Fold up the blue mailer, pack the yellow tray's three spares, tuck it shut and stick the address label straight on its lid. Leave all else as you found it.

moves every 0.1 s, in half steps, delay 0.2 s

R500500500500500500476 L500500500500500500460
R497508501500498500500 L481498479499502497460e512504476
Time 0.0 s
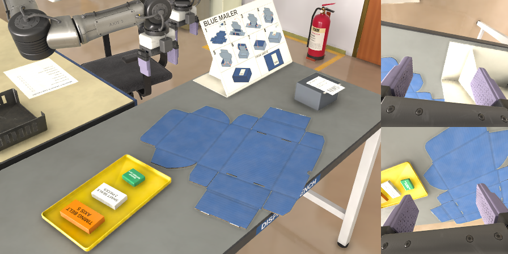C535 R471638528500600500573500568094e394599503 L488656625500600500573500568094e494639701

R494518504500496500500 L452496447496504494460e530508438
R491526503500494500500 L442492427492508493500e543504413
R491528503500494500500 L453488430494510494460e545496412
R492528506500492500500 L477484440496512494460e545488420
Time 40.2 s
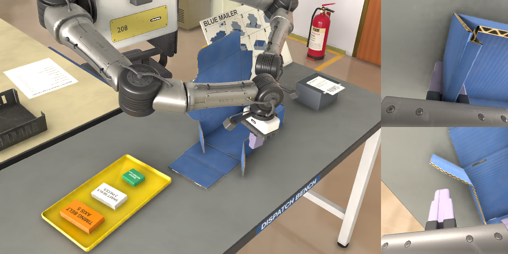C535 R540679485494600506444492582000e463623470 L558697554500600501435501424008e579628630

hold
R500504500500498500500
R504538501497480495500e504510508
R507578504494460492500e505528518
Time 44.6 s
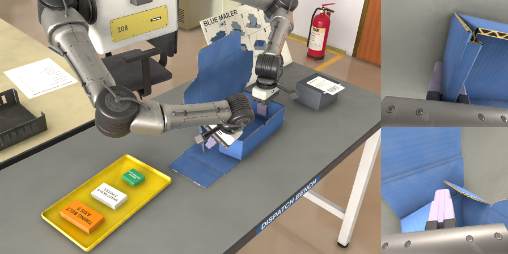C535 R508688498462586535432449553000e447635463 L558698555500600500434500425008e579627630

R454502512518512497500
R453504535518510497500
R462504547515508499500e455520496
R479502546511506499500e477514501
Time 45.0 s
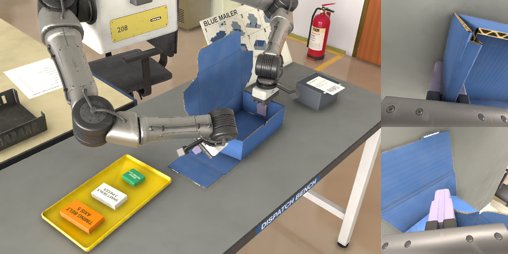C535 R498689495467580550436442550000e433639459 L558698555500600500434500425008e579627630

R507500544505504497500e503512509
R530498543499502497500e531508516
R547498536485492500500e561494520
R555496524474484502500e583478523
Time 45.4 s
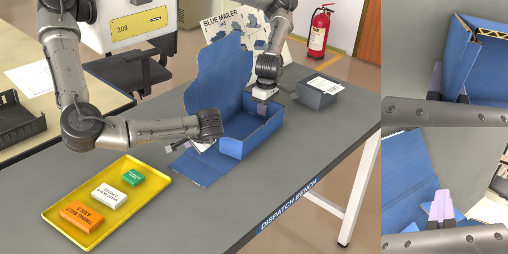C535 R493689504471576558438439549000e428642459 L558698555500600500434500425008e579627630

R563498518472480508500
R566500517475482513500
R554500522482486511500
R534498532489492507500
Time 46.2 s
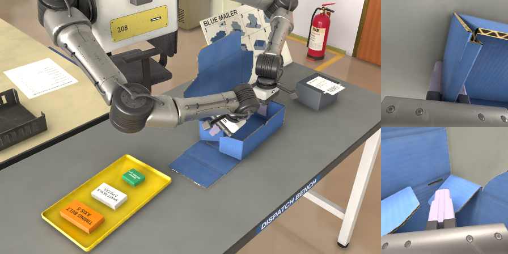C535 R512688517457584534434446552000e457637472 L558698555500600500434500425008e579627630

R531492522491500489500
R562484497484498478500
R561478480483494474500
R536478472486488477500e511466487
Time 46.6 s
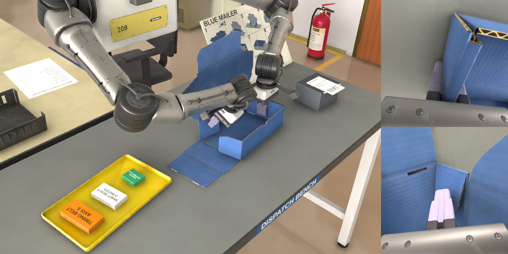C535 R513688527460586531432449553000e460638476 L558698555500600500434500425008e579627630

R507476460491480476500e488468467
R487472448493470475500e467470452
R475476440496464473500e453474445
R469490440498462474500
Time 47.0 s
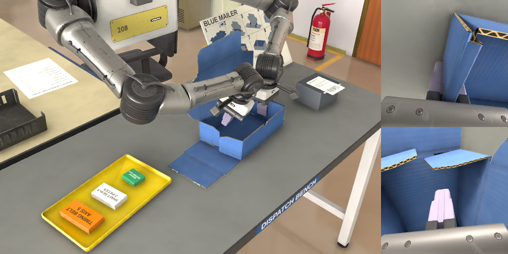C535 R522684522472594521422466553000e462631473 L558698555500600500434500425008e579628630

R460508435501456471500
R451524430505450470500
R446534426506448468500
R444534425506446468500
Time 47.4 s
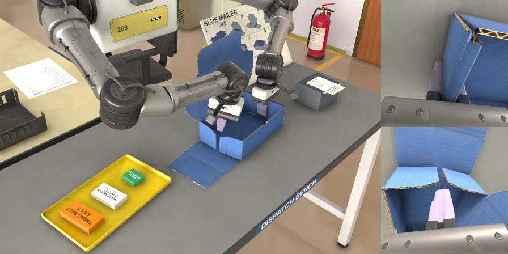C535 R516681508490599513404487526000e450628462 L558698555500600500434500425008e579627630

R446522428503444470500 L500500500497500503500
R446512428503442472500 L500498500494500504500
R449506431500442473500 L500498500494500506500
R450504433500442475500 L500496500492500506500
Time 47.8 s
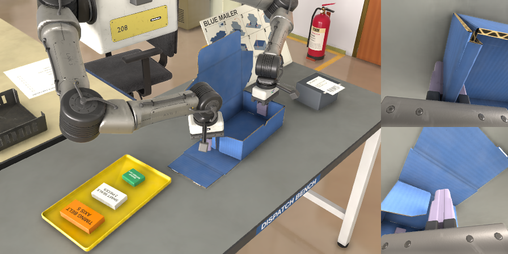C535 R505687493507599516401509487000e428629452 L558698555500600499434499425008e579627630

R455502437499440477500 L501498503491500508500
R461502443499440479500 L501498503492500506500
R470510455497450482500e456486492
R479520468498462487500
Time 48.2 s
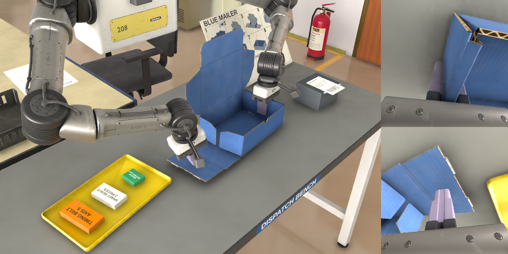C535 R494688479517596521419526448000e409626447 L558697555495600494434492425008e579626633

R490534484501476492500 L500500500499500502500
R501544503502488494500
R512552516501496498500
R517554520
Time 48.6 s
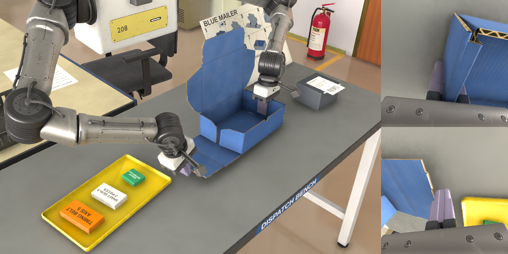C535 R489692471520594526440533427000e403625447 L558697555494600492435490425008e579625634

R512536514
hold
hold
hold
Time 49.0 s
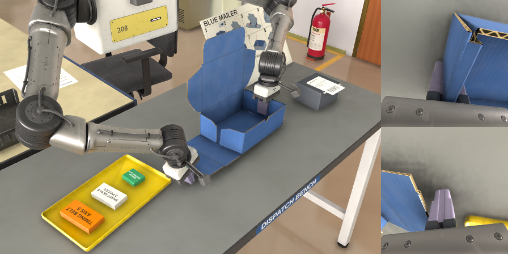C535 R492701475520594527442534426000e406631449 L558697555494600492435490425008e579625634

hold
hold
L501498498
L499498496
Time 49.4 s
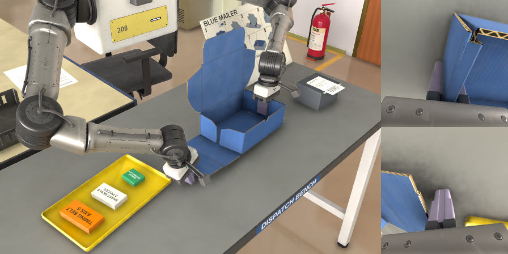C535 R492702475520594527442533426000e406631449 L558697555494600492435490425008e579625634

hold
hold
hold
R496470511500506500500
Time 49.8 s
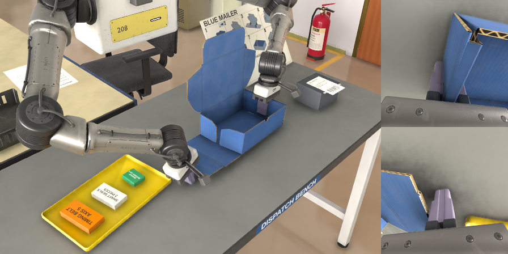C535 R492702475520594527442533426000e406631449 L558697554494600492435490425008e579625634

R495440522500510500500
R501426521498508499500
R512430521
R520438523e522470490
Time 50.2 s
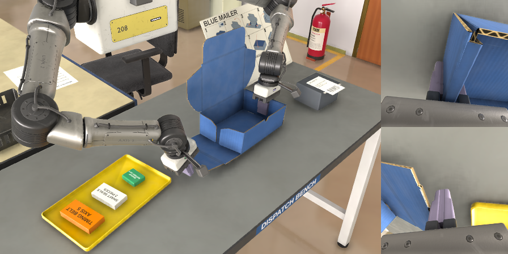C535 R491694477522594525438533429000e405629448 L558697555494599492434490426008e579625634

R523446526 L500500500503498499500
R524454529 L498500499505498497500
R528458532 L499500497505498497500
R531466535499500502500 L501500498505498497500
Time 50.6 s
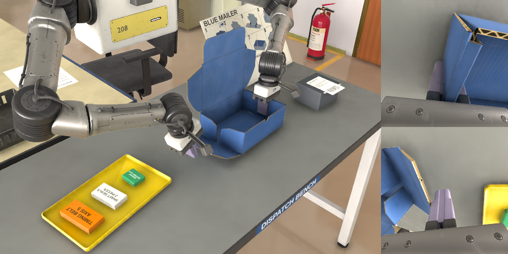C535 R495681482522594524438533429000e408623446 L558697555494600493434491425008e579625634

R533476536499500502540 L500500500506498496500
R532484538497500503540 L500502500506498496500
R532488538495500503540 L499502497506498496500
R532492538492500506540 L499502497506500496500
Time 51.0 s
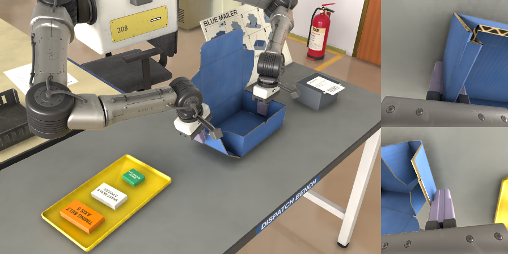C535 R500675488521595524438532429000e416621446 L558697554497600496434495425008e579626632

R533496536491500510540
R533496536487500513540 L500500500502500501500
R532496538486500512540
R532498538486500512540
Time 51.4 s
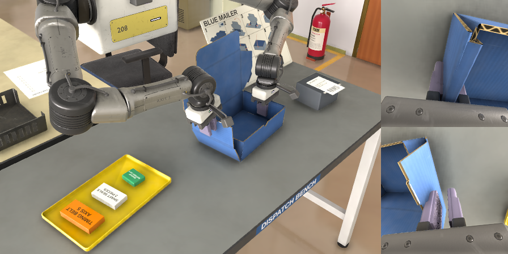C535 R508673497516597518436524427018e428620449 L558698554500600500434500425008e579628630

R530504537486500512532
R529508533486500512500
R529510533488500511500
R528516532491500510500
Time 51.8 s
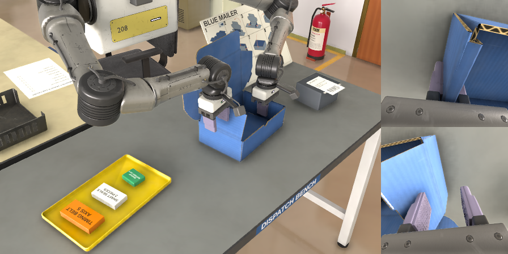C535 R514673505507599508434510425054e443618454 L558698554500600500434500425008e579628630

R524522529492500506500 L498502499
R519528521494500504500
R512534514
R506542508
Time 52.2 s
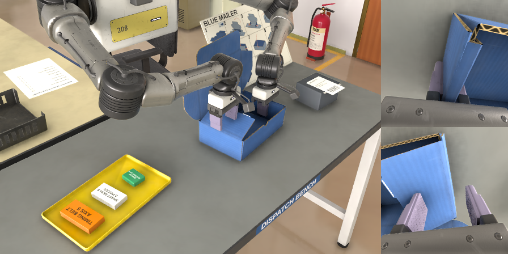C535 R520677511500600501434501425064e454618461 L558698554500600500434500425008e579628630

R501548503501498498488
R498552499e499520508
R497554497500500500500
R495556496
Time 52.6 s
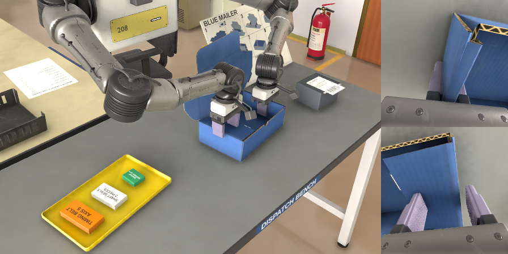C535 R521685512500600500435501424064e456623464 L558698554500600500434500424008e579628630

R493556496499500502480
R492536493
R489516488500500500483
R486504485
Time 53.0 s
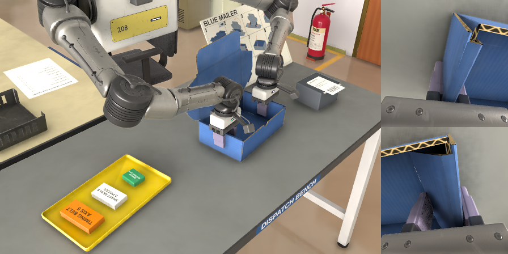C535 R520696511500600500435500424039e456628466 L558698554500600500434500424008e579628630

R486498485500500500469
R485496482
R483498480
R486500485
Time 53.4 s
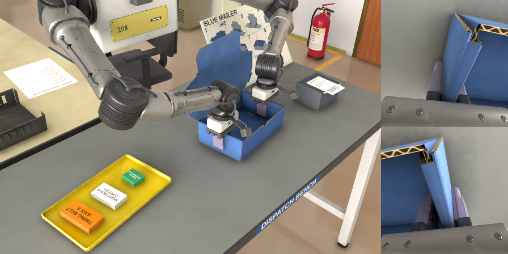C535 R518696509502600502435503424021e453629464 L558698554499600499434499425008e579628630

hold
R496506492
R497512491500500500506
R493518489
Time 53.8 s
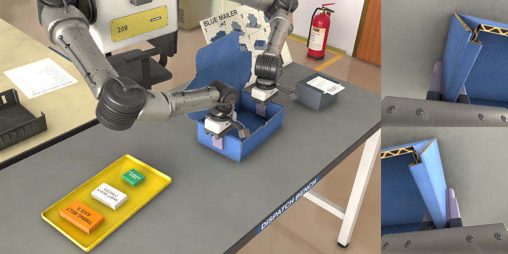C535 R517696508500600500434500425008e452628463 L557698553500600500434499425008e579628629

R492524487
R492526487
R493520489
hold
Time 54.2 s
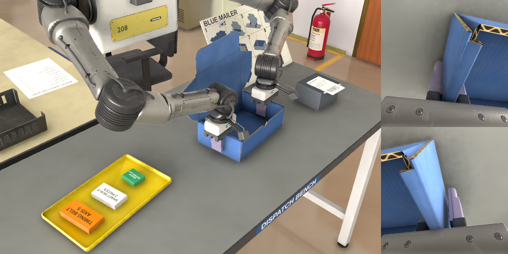C535 R516698507500600501434500425015e451629463 L557698554500600500434499425008e579628629

hold
hold
R497504495499500502485
R502494501 L505500504502500501514
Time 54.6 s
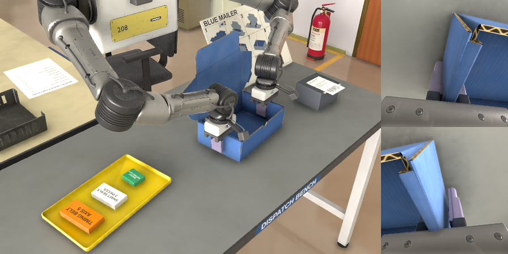C535 R516698507500600500435501424015e451629463 L557698554500600500434499425008e579628629

R504492501 L503498503
L500494500
L499490497500500500500
R499502497 L501484498
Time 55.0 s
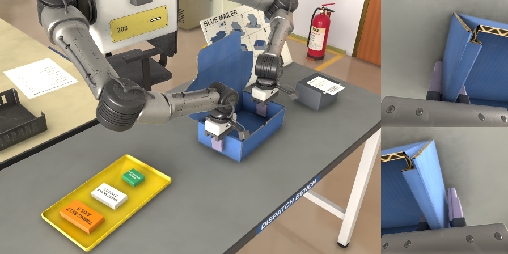C535 R517698508500600500434500424012e452629463 L557697554500600500434500425008e579628629

L501466498
L503444497
L508420494
R500498500 L509410492
